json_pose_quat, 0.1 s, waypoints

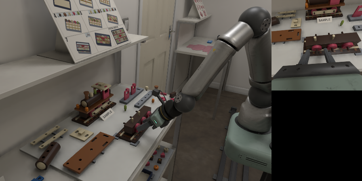R 471 341 69, 71 0 -70, 0 -100 0, 49. Base. Camera 167 1047 591, 40 -81 -43, -89 -46 4
{"arm": {"position": [0.471, 0.341, 0.069], "rotation": [0.001, -0.922, 0.002, -0.387], "gripper": 0.049}, "base": [0.000, 0.000, 0.000]}

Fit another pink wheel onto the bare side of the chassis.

{"arm": {"position": [0.468, 0.340, 0.094], "rotation": [0.003, -0.924, 0.003, -0.382]}}
